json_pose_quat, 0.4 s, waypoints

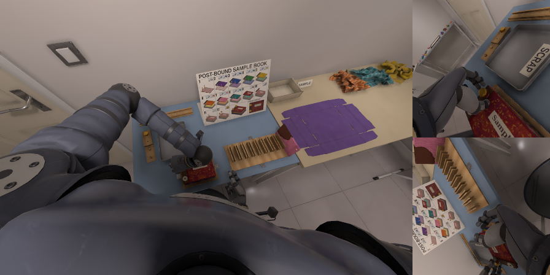R 263 -62 125, 82 58 3, 26 -33 -91, 16, tips 15 32 125, 24 62 125, 7 63 126, -9 40 66, -21 39 59. L 265 170 76, 0 0 -100, 18 -98 0, 34, tips 15 -22 124, 24 -71 125, 6 -71 126, -10 -39 64, -22 -39 58. Base. Head 13 63. Camera 111 14 735, 44 11 -89, 23 -97 0
{"right": {"position": [0.263, -0.062, 0.125], "rotation": [0.551, -0.674, 0.183, -0.457], "gripper": 0.016, "thumb": [0.015, 0.032, 0.125], "index": [0.024, 0.062, 0.125], "middle": [0.007, 0.063, 0.126], "ring": [-0.009, 0.040, 0.066], "little": [-0.021, 0.039, 0.059]}, "left": {"position": [0.265, 0.170, 0.076], "rotation": [0.002, 0.996, 0.088, 0.000], "gripper": 0.034, "thumb": [0.015, -0.022, 0.124], "index": [0.024, -0.071, 0.125], "middle": [0.006, -0.071, 0.126], "ring": [-0.010, -0.039, 0.064], "little": [-0.022, -0.039, 0.058]}, "base": [0.000, 0.000, 0.000], "head": [0.234, 1.100]}

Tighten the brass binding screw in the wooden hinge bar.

{"right": {"middle": [0.006, 0.063, 0.125]}, "left": {"rotation": [0.002, 0.867, 0.498, 0.001], "middle": [0.006, -0.072, 0.126], "ring": [-0.010, -0.040, 0.066], "little": [-0.021, -0.039, 0.059]}}
